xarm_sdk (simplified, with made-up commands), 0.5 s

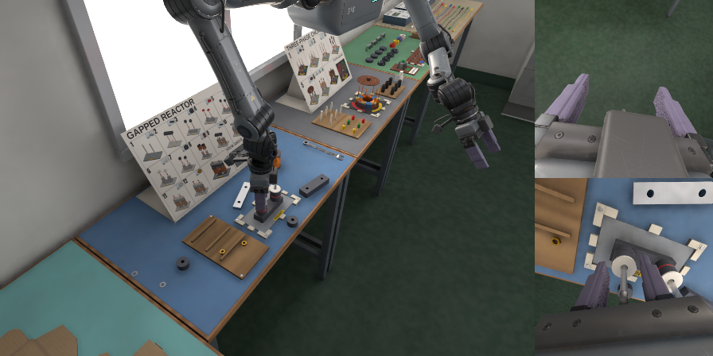R 137 -506 79, 0 0 -100, -62 79 0, 43. L 563 0 175, 71 0 -71, 0 -100 0, 94. Base. Camera 647 -1016 799, -52 54 -66, 73 68 -1
right.set_servo_cartesian([137.1, -505.7, 79.0, -179.9, -0.1, -141.8])
right.set_gripper_position(390)
left.set_servo_cartesian([563.2, 0.0, 174.6, -179.7, -44.9, -0.1])
left.set_gripper_position(850)
base.move(0.0, 0.0, 0.0)

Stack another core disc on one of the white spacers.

right.set_servo_cartesian([136.6, -507.2, 124.5, -179.9, -0.1, -141.8])
left.set_servo_cartesian([563.1, 0.1, 174.8, -179.7, -44.9, -0.1])
